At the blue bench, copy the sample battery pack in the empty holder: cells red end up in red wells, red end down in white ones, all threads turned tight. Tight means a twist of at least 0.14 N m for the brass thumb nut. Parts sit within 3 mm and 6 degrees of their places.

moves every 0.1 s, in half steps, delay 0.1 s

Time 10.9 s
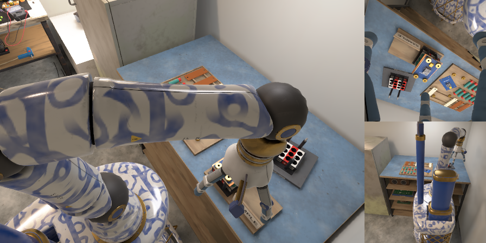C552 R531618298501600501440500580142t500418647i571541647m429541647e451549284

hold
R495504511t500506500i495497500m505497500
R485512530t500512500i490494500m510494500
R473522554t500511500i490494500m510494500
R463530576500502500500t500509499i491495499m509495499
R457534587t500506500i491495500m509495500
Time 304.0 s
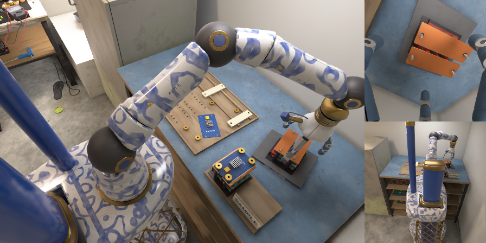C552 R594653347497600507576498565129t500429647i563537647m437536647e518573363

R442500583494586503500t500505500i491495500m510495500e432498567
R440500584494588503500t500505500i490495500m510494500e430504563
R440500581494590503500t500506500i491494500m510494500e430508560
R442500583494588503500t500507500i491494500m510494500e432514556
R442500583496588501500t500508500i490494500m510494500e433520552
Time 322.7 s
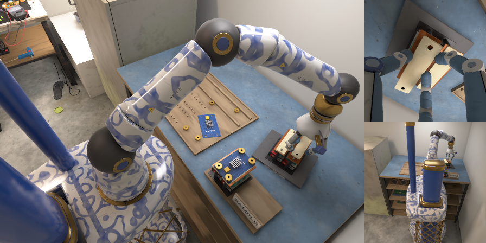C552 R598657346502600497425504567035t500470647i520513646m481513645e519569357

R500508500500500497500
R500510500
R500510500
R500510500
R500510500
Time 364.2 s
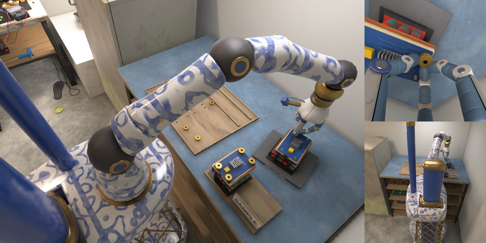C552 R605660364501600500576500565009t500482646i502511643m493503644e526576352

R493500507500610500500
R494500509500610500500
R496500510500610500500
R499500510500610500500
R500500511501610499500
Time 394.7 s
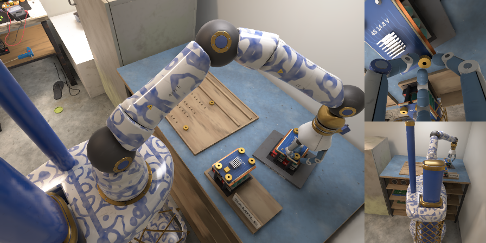C552 R595657339500600501481501402022t500481647i517512647m483504645e520571358

R500500500500382500500
R500500500500384500500e502488477
R500500500501382499500
R500498500503382500500
R500498500501382501500t500499500m499502500
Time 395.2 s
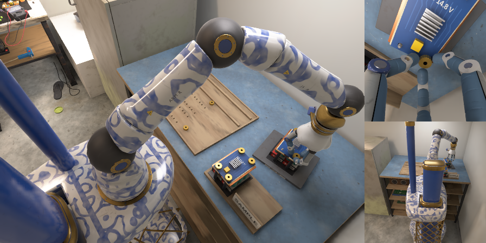C552 R595658339500600500580500440022t500481646i517512647m484504645e519566351

R500500500500382500500i501499500m499504501
R500500500501384499500
R500500500503382500500t500499501m499504502
R500500500501382501500e502494477
R500500500500382500500
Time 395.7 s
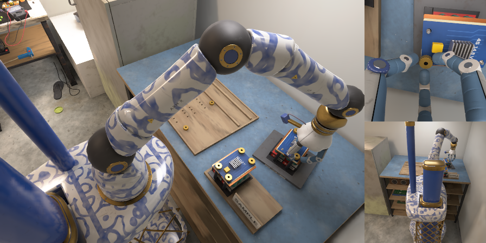C552 R595658339500600500594500535024t500480646i518511647m483508646e520563342

R500500500501382499500
R500500500501384499500
R500500500500384500500
R500500500500382500500i501500500
R500500500501382501500
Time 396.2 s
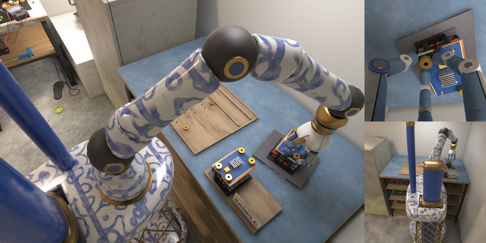C552 R595658339500600500499500600025t500479647i518511647m482510647e521561335

R500500500501382501500
R500500500501382499500
R500500500501382499500t500505500i496498500m505497500e501498479
R500500500500388500500t500506500i496497500
R500502500500406500500t500506500i495497500m506497500
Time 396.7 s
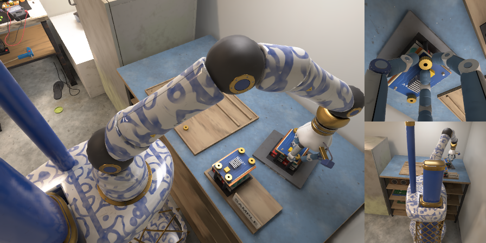C552 R595658339500600500410500543021t500482647i516510647m484509647e522561328

R499502499500450500500t500506500i498499500m501501500
R499502499500486500500t500502499i497497498m505500498
Rt500505497i493495496m510498496
Rt500506496i492494496m511497495
R499502499500520500500i493495496
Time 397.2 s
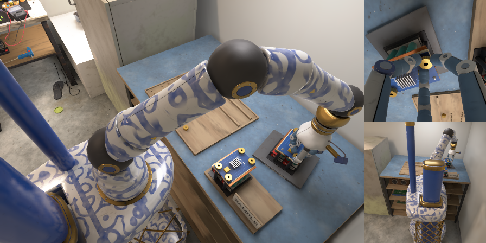C552 R595658339500600500401500511017t500485647i514509647m485506647e523561325

R499502499500564500500m510498496
R499502499500602500500
R500502497500616500500
R499500499499620501500
R499500499499620501500
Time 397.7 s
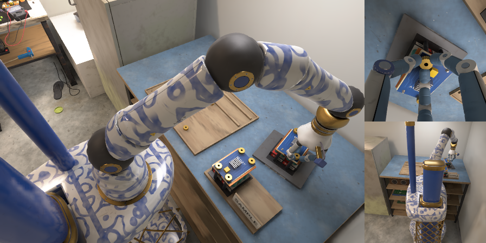C552 R596658339500600501435500576016t500485646i515508646m486507647e522561329

R499502499499618501500
R499502499499618501500
R500502500499618501500t500505498i491497497m508495496e496506535
R500502500499616499500
R500500500499616499500
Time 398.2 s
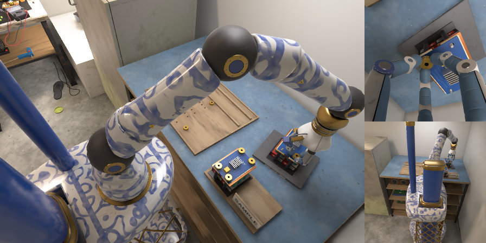C552 R595658338500600500530500595016t500485646i516508647m486508647e521562337

R500500500500618500500
R500502500499618501500i489499496m507494497
R500502500499616501500
R500502500497616500500
R501502499497618500500
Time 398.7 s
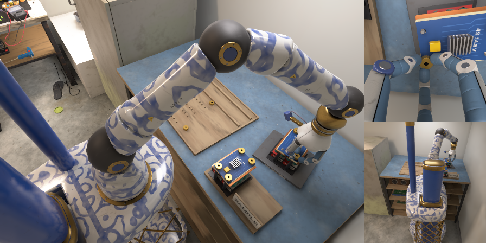C552 R595658339500600500599500517016t500485647i515508647m486506647e520563344

R501502499499618499500e499516533
R501502499500618500500
R501502499500616500500
R501502499497616500500
R500502497497616500500
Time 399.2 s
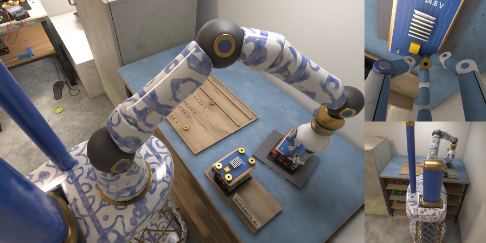C552 R595658339500600501550501413016t500484647i516508647m487505647e520567352

R506502500499618499500m504498498
R504504499499618501500e502524530
R504504496497618500500
R501502496497618500500t500504498i494498497m504500498
R501502496497618500500t500501500i500499500m502500500
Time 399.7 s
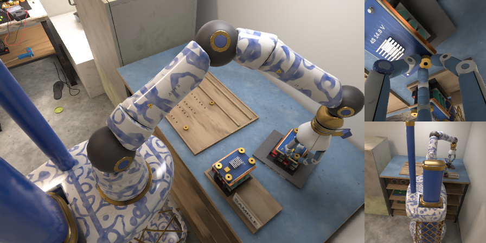C552 R595658339500600501445500416016t500484647i514510647m485504647e520572360

R501502496499582501500t500499500i502500500m501501500
R501498496500492500500i503501501m500501500
R500496494500418500500t500499499i503501500m500501499e498486487
R499496496501388499500t500498499i503502500m499502499
R501498499501380499500t500497499m499503499
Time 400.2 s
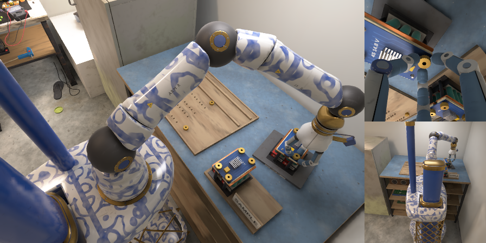C552 R595658339500600500440500420022t500481647i517510647m483505647e520573361

R500498500501380499500
R500500500501382499500m499501500
R500500500500384500500m499502500e501488479
R500500500500382500500i500499499
R499500501503382500500m500502500
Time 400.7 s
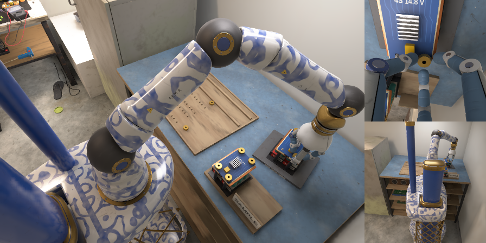C552 R595658339500600500546500411026t500479646i519511647m482508646e520568354

R500498500503382500500t500500501i500499500
R501498499500382500500m500501500
R500500500501382499500i499500500m500501500
R500500500503382500500i499500500
R500498500500382500500e502494477
